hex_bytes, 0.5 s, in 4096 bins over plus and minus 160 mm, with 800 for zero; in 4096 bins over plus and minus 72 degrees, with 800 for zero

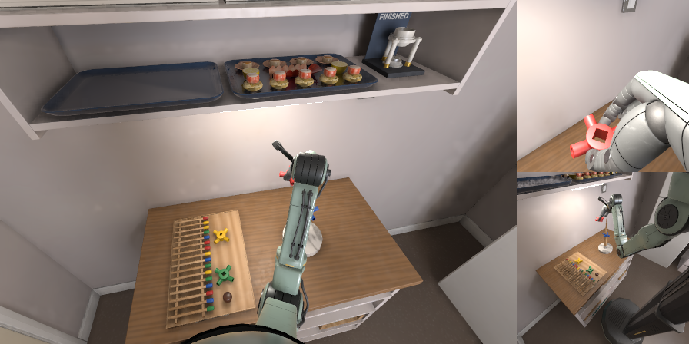R 118 531 563, -33 86 39, 74 -2 67, 22, tips 19 27 148, 20 82 150, 8 54 76, -14 51 68. Base. Head -11 43. Camera 948, 0 68 73, 100 0 0

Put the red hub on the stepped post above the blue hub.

618A8F5E77097DC9F8F0D800800800800800800800800800800800800800800800800800
